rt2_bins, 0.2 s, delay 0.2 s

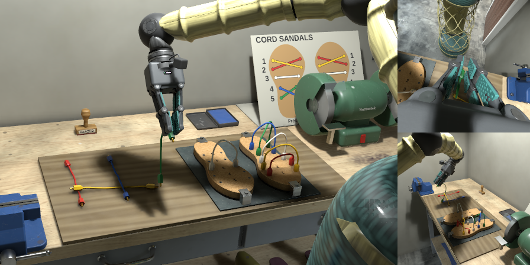R 720 -81 1073, -62 21 -75, 32 95 0, 13. Camera -191 627 1652, 67 -58 -46, -62 -78 8

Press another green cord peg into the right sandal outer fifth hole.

0 150 95 123 120 103 126 240
